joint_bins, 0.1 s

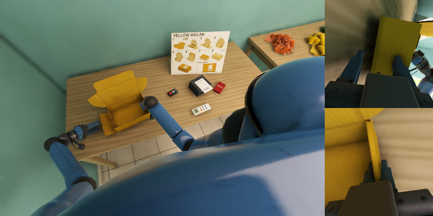R joints -14 2 94 -7 -66 13, 555 -119 36, 52 2 -85, 5 -100 1, 13. L joints 26 12 70 61 -91 -18, 525 218 55, 30 -82 -48, 3 -50 87, 62. Torso joints 724. Base. Camera 86 -27 831, 43 -20 -88, -42 -91 0

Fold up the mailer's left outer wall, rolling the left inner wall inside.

128 128 128 128 128 128 20 128 128 128 128 128 128 167 128 128 128 128
